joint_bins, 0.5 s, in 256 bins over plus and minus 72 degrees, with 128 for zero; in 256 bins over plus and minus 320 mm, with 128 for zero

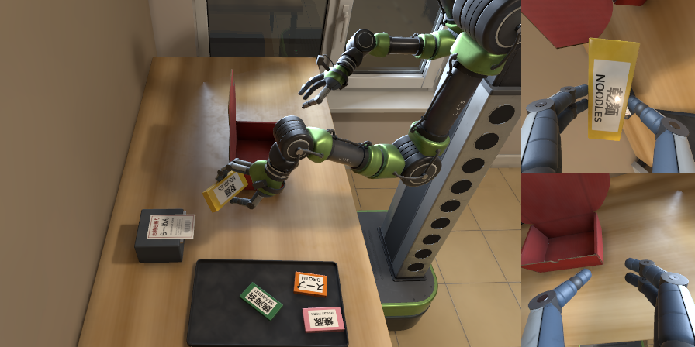R joints -4 -46 140 50 -53 66, 344 -139 148, 72 2 -70, -6 -99 -9, 47, tips 0 -33 145, 12 32 146, -12 32 147. L joints 10 2 115 -3 -98 -45, 586 253 162, 75 -29 -59, -41 50 -76, 50, tips 0 34 145, 12 -34 146, -12 -33 147. Torso joints 659. Base. Camera 568 948 928, -6 -69 -72, -100 5 3

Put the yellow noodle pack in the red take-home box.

128 128 128 128 128 128 96 128 128 128 128 128 128 128 128 128 121 119 140 120 136 56 72 128 128 128 128 128 128 128 128 128 128 128 128 128
